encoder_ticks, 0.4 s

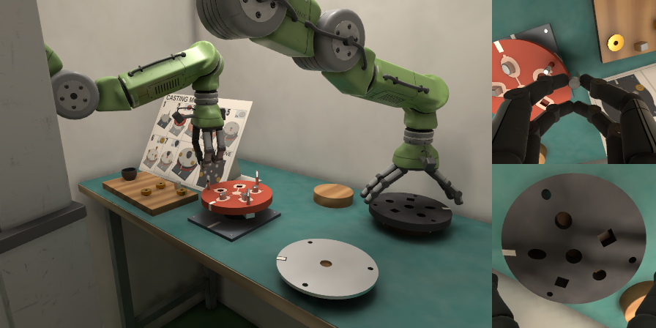R joints 28 30 29 16 153 90 8, 552 -453 57, 0 0 -100, -46 89 0, 126, tips 19 -101 127, 18 102 129, -18 102 129, -18 -101 130. L joints -29 -17 46 79 51 -137 -38, 403 25 135, 0 1 -100, 49 87 1, 11, tips 18 13 146, 18 -14 146, -18 -6 143, -18 6 143. Torso joints 814. Base. Camera -304 -528 406, 81 50 -30, 52 -85 -2
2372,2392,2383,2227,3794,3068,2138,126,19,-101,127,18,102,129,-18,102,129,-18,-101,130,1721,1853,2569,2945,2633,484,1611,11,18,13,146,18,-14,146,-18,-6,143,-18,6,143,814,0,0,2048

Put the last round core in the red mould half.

2371,2388,2387,2229,3793,3070,2138,126,19,-100,127,18,102,129,-18,102,129,-18,-102,129,1635,1921,2512,2873,2563,600,1680,0,18,3,142,18,1,139,-18,1,139,-18,-1,139,814,0,0,2048
